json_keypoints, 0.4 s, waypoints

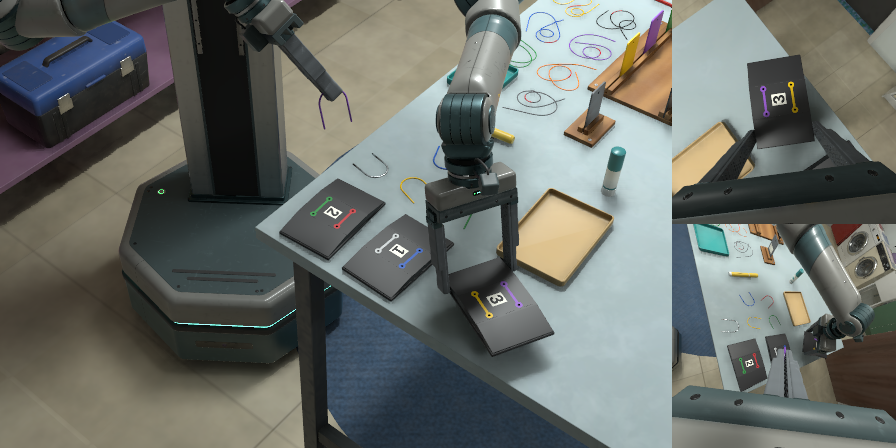R 516 288 265, 14 64 -76, 78 40 48, 2. L 685 523 52, 26 14 -95, 43 -90 -1, 104. Camera 1683 378 1159, -70 -5 -71, -6 100 -1
{"right": {"points": [499.3, 211.8, 356.0, 507.6, 283.8, 259.7, 524.9, 292.6, 270.3]}, "left": {"points": [653.6, 506.0, 166.6, 712.2, 466.9, 51.3, 658.3, 578.9, 53.0]}}

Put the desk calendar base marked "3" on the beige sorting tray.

{"right": {"points": [499.4, 211.8, 355.8, 508.6, 284.2, 260.0, 524.2, 292.1, 269.6]}, "left": {"points": [613.7, 480.1, 191.7, 659.9, 441.2, 73.3, 659.6, 553.9, 91.2]}}
